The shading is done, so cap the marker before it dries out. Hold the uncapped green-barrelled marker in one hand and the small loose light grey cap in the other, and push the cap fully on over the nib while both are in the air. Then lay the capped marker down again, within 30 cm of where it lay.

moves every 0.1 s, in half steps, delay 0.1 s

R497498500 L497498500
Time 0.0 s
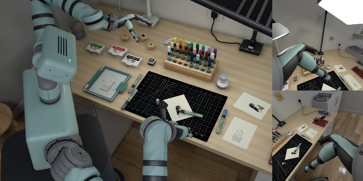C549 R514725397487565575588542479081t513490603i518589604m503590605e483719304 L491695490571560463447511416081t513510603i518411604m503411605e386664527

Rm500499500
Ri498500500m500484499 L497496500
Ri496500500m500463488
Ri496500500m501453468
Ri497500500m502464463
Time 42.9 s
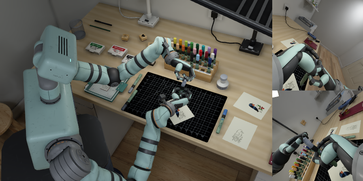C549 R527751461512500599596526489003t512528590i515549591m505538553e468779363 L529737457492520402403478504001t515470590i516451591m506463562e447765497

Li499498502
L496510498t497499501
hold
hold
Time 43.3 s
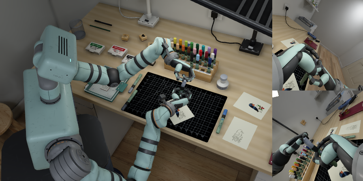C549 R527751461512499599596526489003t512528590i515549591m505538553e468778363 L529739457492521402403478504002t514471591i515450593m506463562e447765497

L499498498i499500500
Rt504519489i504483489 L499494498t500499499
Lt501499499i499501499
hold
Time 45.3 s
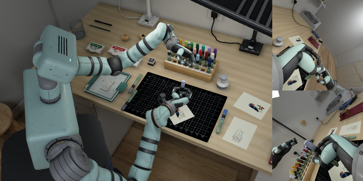C549 R527750462512500599596526489003t512528590i515549591m505538553e468778363 L532731475491507401408461505000t515470591i515451592m506463562e450755507

L497496500
hold
hold
hold
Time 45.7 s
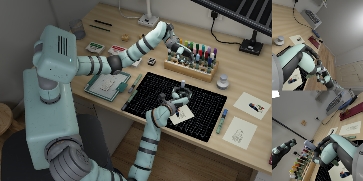C549 R527750462512500599596526489003t512528590i515549591m505538553e468778363 L532731476491506401409460506000t515470591i515451592m506463562e450755508

Li500500501
Lt500503503i499495505m499500504
Lt500514511i498483512m499496519
Lt499528514i499470513m497477537
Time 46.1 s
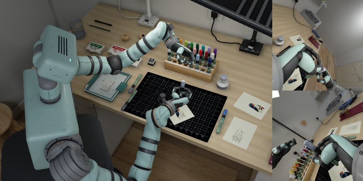C549 R527750462512500599596526489003t512528590i515549591m505538553e468778363 L532731476491506401408460506003t515472593i515448595m505463564e450755508

Lt499534509i502466506m497457537
Li504477500m498457523
Lt499514499i504489498m501471507
Lt499507498m502483500
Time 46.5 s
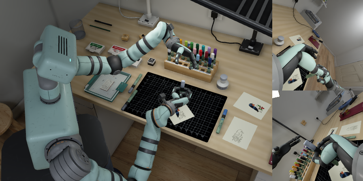C549 R527750462512500599596526489003t512528590i515549591m505538553e468778363 L532731476491506401408460506076t514505605i516412605m502422606e450755508

hold
hold
R499496498t503518489 L497496500t500499500i500501500m500501500
R500490497506500501500 L492498503495498506500t500489501i500506501m500507500
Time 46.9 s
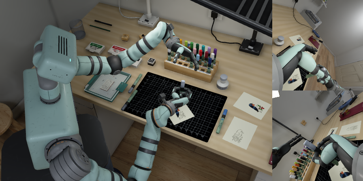C549 R527750462512500599596526489003t512528590i515549591m505538553e468778363 L531731476491506401408460506081t513510603i518411604m504411605e450755508

R502484496512498503500 L488500507491498514500t500484501i500511501m500513500
R501476494518498507500 L481502511487498522500t499485501i500514501m500512500
R502470493523498508500 L478502514481498529500t499487500i500512500m500512500
R502466493528498507500 L473504515478498534500t500487500i500511500m500512500
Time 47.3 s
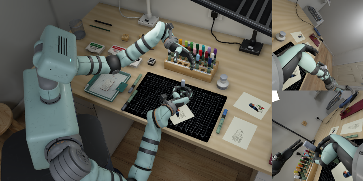C549 R527746461511490599595530493003t511528589i515549591m505538553e467779363 L529731478492496400414449508058t513494604i518424606m504423605e446756511

R504462492530498508500 L471506514476496538500t500494500i500511500m500512500
R504460492532498509500 L471506511474496539500t500495500i500506500m500505500e475512513
R504460492532498509500 L473508510474498539500t500497500i500505500m500505500e475512511
R504462492532498509500 L475508506474498539500m500501500e475512513
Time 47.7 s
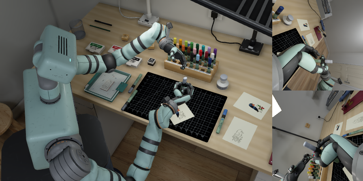C549 R529738459510468594593537502003t510528589i515549591m505538553e465779366 L523732481499476403432429518038t513485604i517435605m504435605e440759515

R504462492532498509500 L476510505474496539500t501486497i500510498m500505499e472512513
R504460492532498509500 L477510502474496539500t500499500i500502500m500501500e473512510
R504458492532498509500 L477508499474498539500t501489498i500508499m500505499
R502460493530498510500 L479510495476498538500t500506501i500497501m500500501
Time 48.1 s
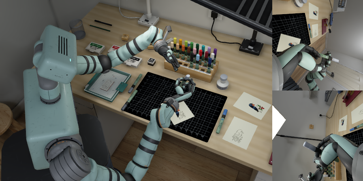C549 R530729458512447584590542514003t510528589i515549591m505538553e462780371 L518735483513458410456417533026t513478604i517441605m504438605e433762518

R504462495530498510500 L481510491476496538500
R504468495526498508500e497496522 L483508490473496537500
R502474493521500505500e502496513 L485508486473498537500
R501480494515500504500e502496509 L489508481476498538500
